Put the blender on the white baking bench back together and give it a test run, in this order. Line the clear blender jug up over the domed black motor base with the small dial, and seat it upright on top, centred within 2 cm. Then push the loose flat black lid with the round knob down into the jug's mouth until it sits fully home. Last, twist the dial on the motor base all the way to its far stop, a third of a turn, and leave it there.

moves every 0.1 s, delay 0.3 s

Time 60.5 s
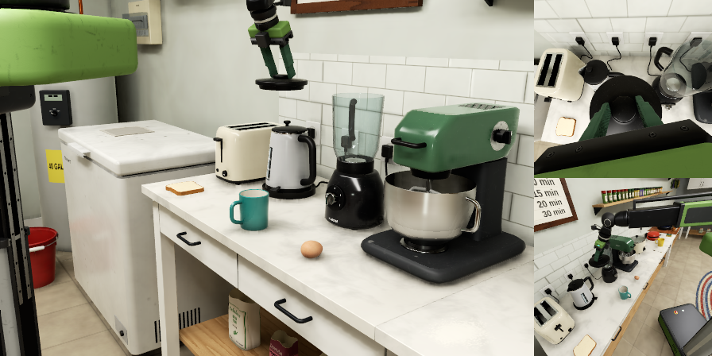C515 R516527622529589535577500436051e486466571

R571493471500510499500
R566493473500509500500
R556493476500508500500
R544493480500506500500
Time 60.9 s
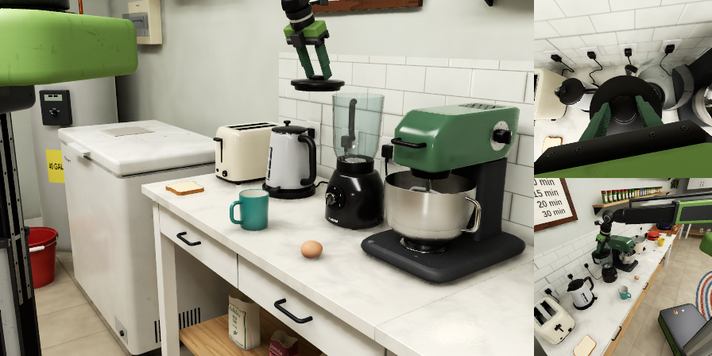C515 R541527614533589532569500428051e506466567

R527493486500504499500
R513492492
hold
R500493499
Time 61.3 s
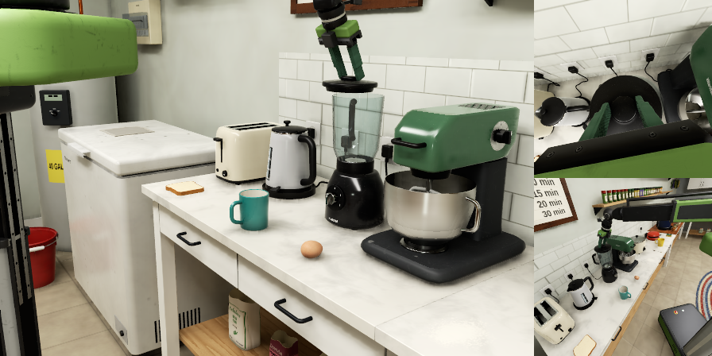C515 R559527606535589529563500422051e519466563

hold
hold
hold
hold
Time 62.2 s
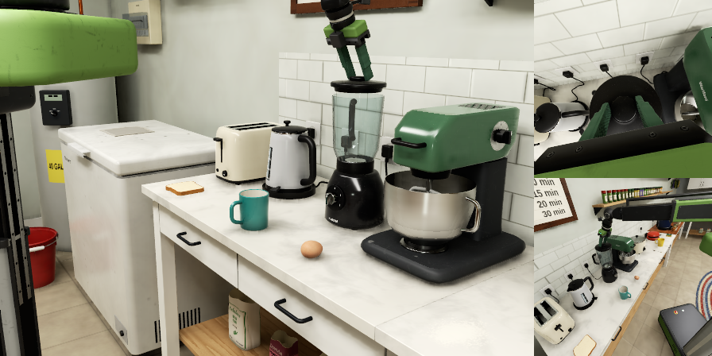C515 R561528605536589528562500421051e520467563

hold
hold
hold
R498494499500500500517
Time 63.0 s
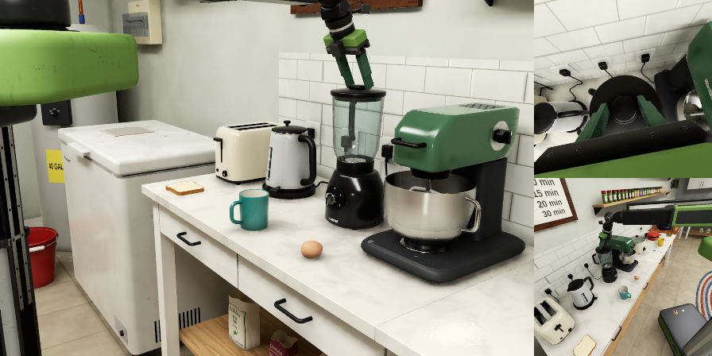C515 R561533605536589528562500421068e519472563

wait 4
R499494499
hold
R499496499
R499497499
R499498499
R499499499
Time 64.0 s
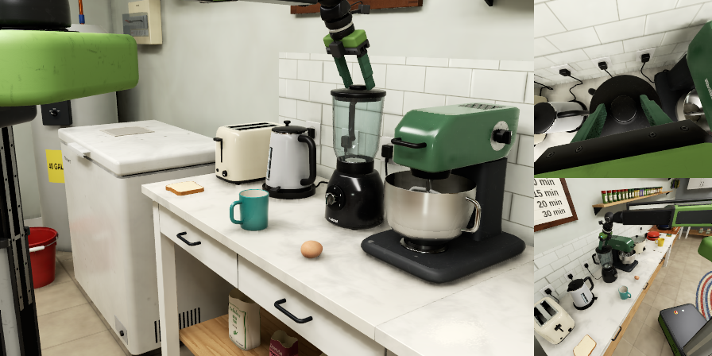C515 R561533605536589528562500421068e520472563

R499500499
R499502499
R500494500500500500500e504500516
hold
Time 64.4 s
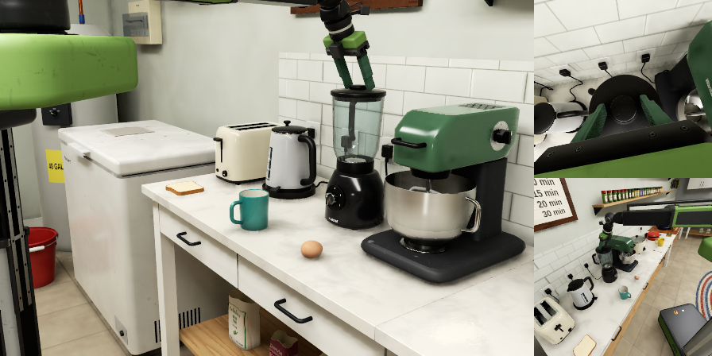C515 R561534605537588529562500421068e519473563

hold
hold
hold
R500493500500500500500
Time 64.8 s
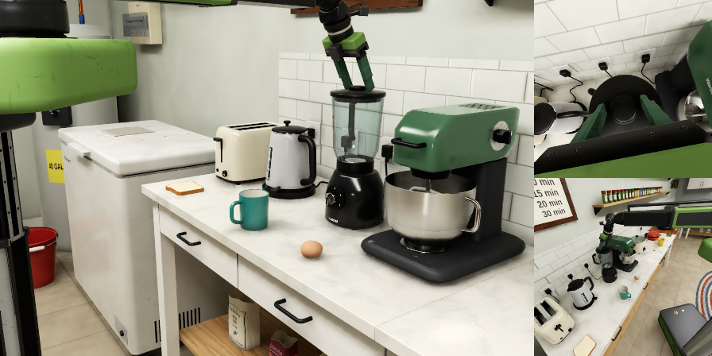C515 R561534605538588529562500421068e519473562

R498487499503500495500
R496479497506499490500
R488468490506496480500
R480458482502492472500
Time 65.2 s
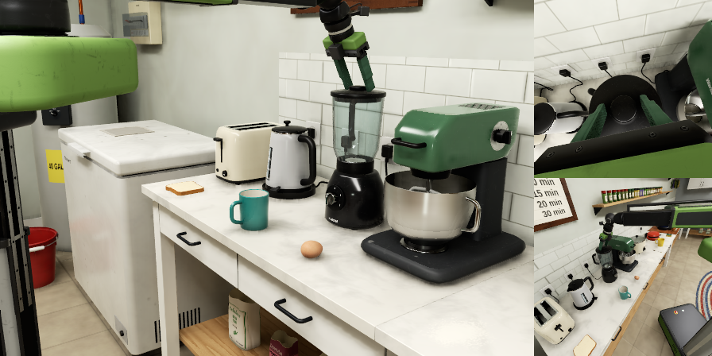C515 R561534605538588530562500421068e519473562

R472449474494487462500
R469440471487484455500
R464431468481482451500
R461424467479482450500
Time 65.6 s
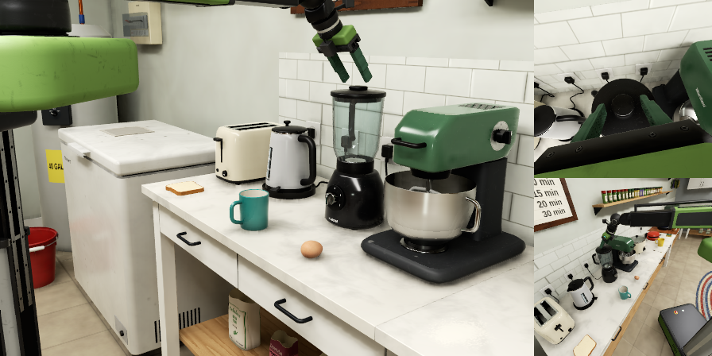C515 R557524601557574536565486426068e502473553

R459423467478483451500
R460425469479485455500
R464434473481489461500
R470445478485492469500
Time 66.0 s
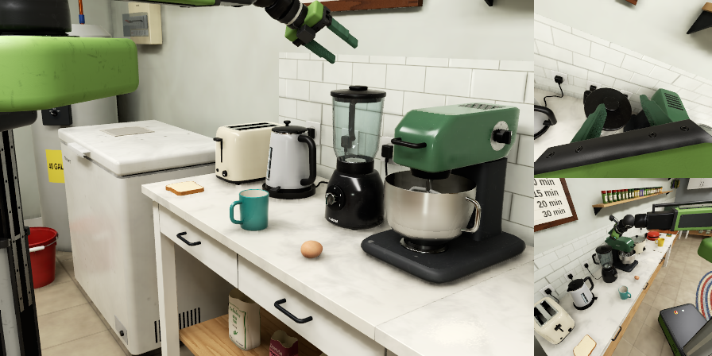C515 R545504591582544537558438447068e477473540

R480461485491495479500
hold
R496487496
hold
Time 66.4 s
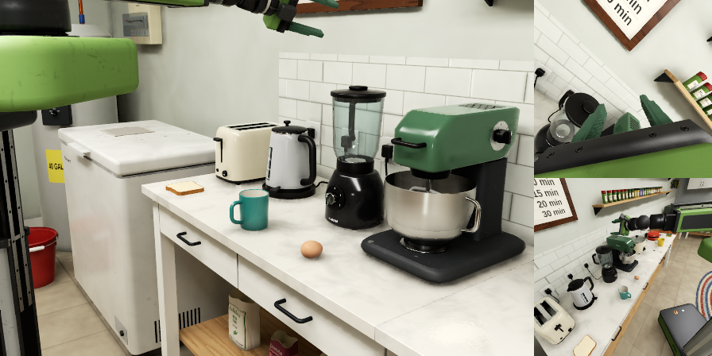C515 R535487584589520541535413466068e463473530

hold
hold
hold
hold
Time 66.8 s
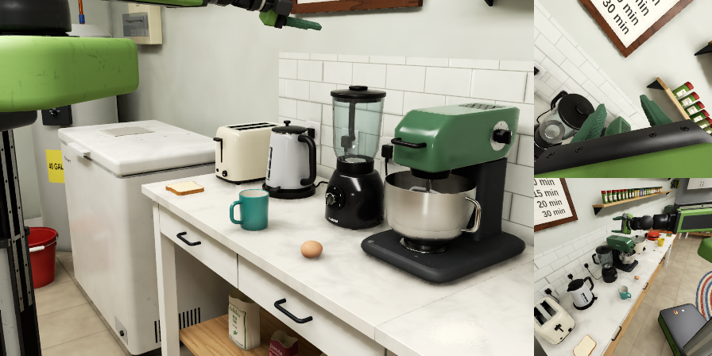C515 R534485583589516542532411467068e462473529

R499498499
R499501499
R499505499e504509516
R499509499e504513516
R499513499e504517516
R499517498e504522516
R499522499e504525516
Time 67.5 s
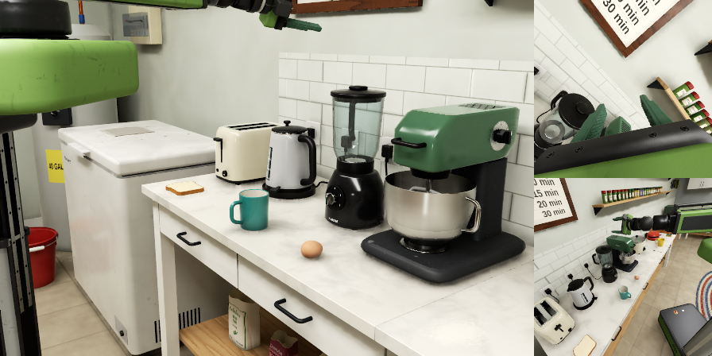C515 R534487583589516542532411467068e462476529

R499526499e504528516
R499530499e504530516
R498533499e504530516
R498532499e504530516
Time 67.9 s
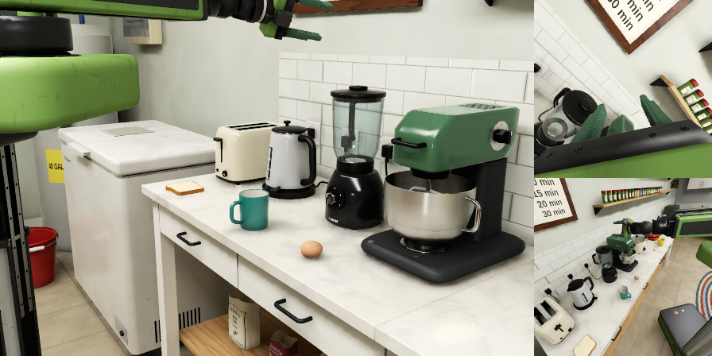C515 R534494583589516542532411467068e462483529

R499531499500500499500e504530515
R499529499e504530515
R499529498e504530515
R499528498e504530515
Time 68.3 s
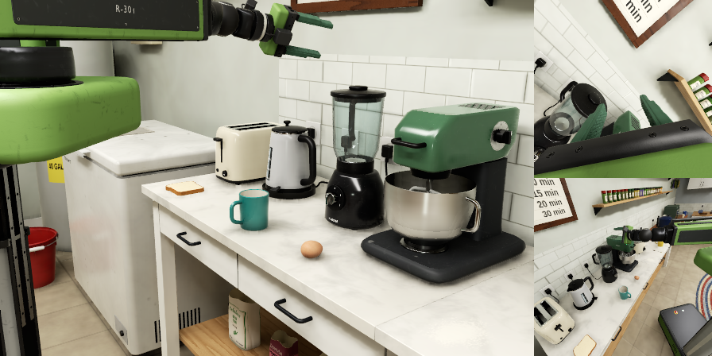C515 R534505583589518541533411467068e462493529

R499528499e504530515
R499528499e504530515
R499528499e504530515
R499528499e504530515
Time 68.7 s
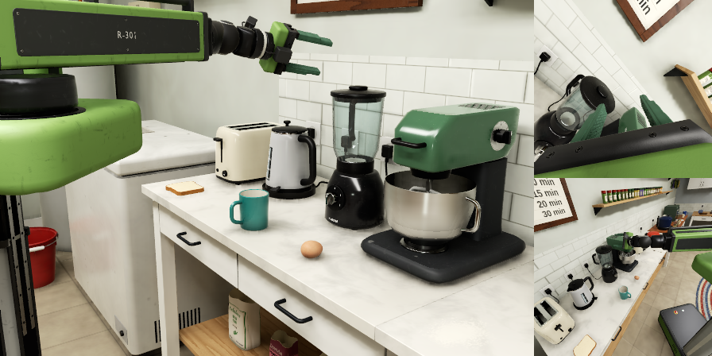C515 R534515583589518541533411468068e462503529

R499529499e504530515
R499529499e504530515
R499530499e504530514
R499528499e504530514
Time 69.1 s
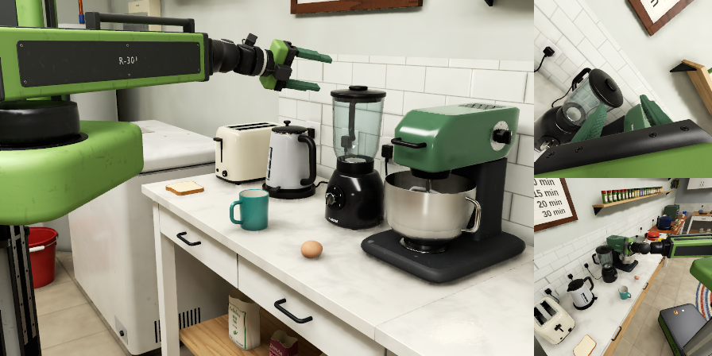C515 R534525583589518541533411468068e462513529

R499528499e504530514
R499528499e504530514
R499529499e504530514
R499529499e504530514
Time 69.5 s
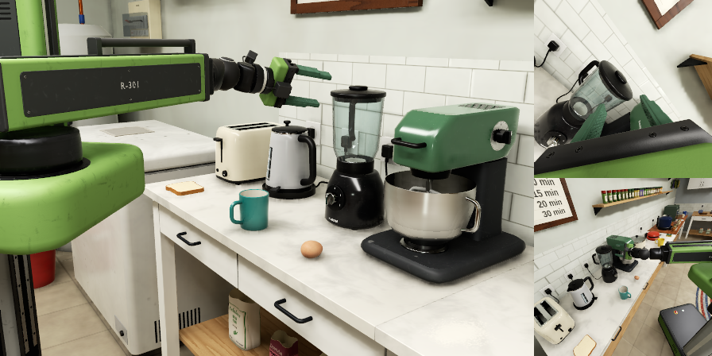C515 R534535583589518541533411468068e462523529

R499529499e503530514
R499529499e503530513
R499528499e503530513
R499528499e503530513
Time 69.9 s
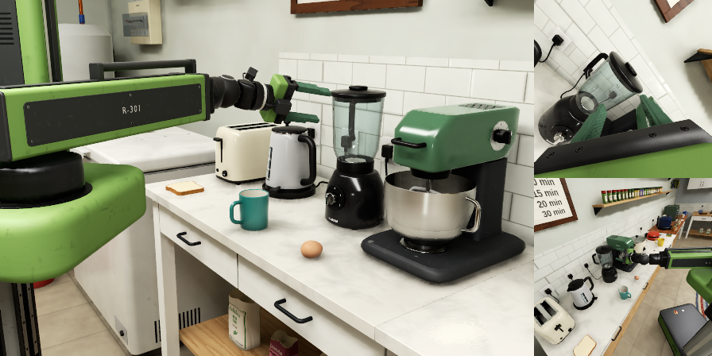C515 R534545583589518541533411468068e462533529

R499528499e503530513
R499529499e503530513
R499528499e503530513
R499529499e503530513
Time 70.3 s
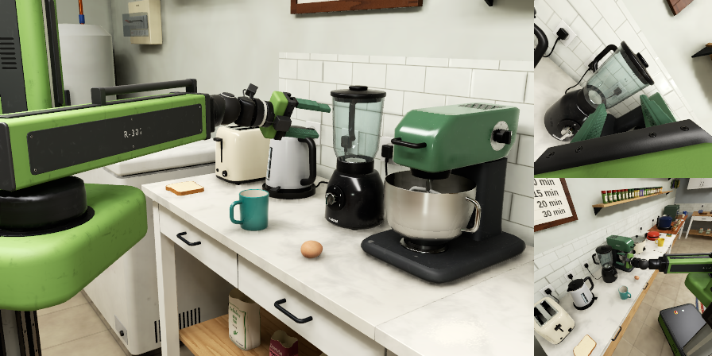C515 R534555583589518541533411468068e462543529

R499528499e503530513
R499529499e503530513
R499528499e503530512
R499528499e503530512
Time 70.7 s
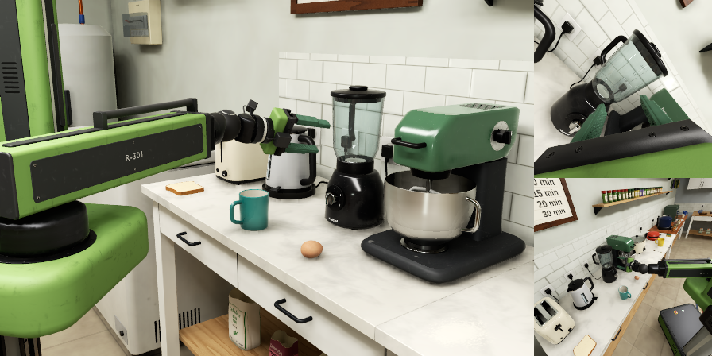C515 R534565583589518541533411468068e462553530

R499527499e503530512
R499525499e503530512
R499521500e502530512
R499517500e503524512
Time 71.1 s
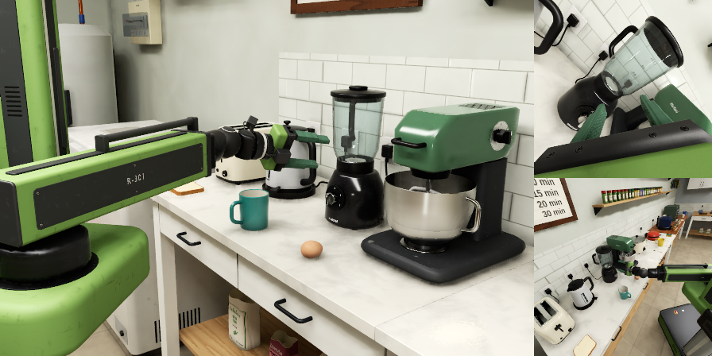C515 R534575583589518541533411468068e462563530

R499512500e503518512
R499507499e503512511
hold
hold
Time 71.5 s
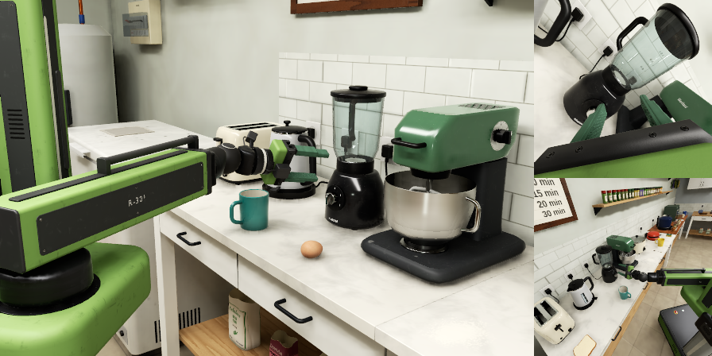C515 R534583583589516542532411467068e462572530

hold
hold
R499499499e503503511
R499506499e503510511
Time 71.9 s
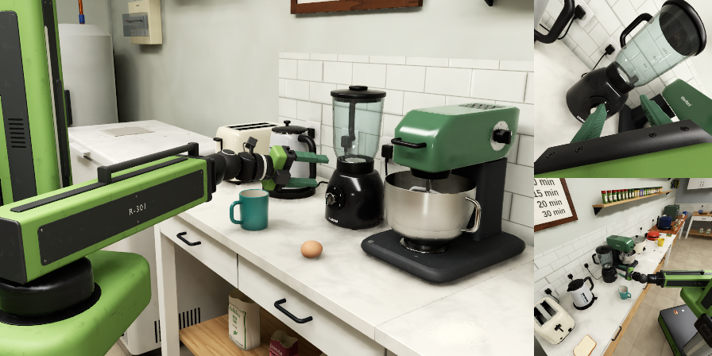C515 R534585583589516542531411467068e462573530

R499515499e503519511
R499524499e503525512
R499531499e504529512
R499532499e504530512
R500531500e504530512
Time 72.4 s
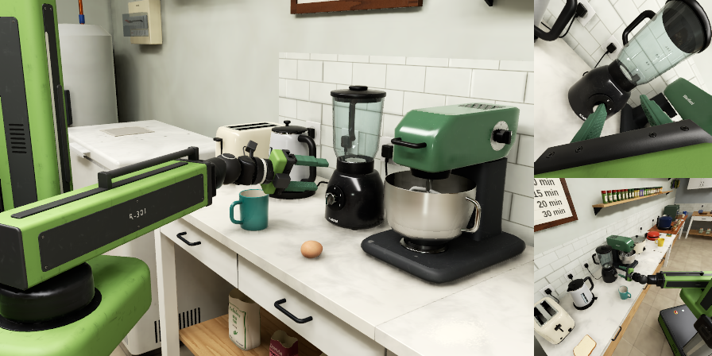C515 R534590583589516542532411467068e462578530

R500530500e504530512
R500526500e503530511
R499518499e502526510
hold
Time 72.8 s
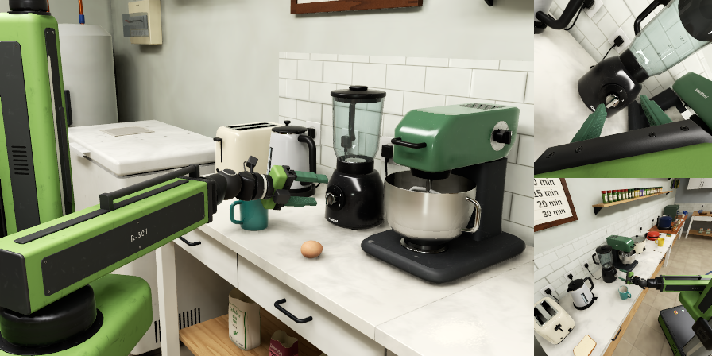C515 R534601583589518541533411468068e462588530

hold
hold
hold
R507496505
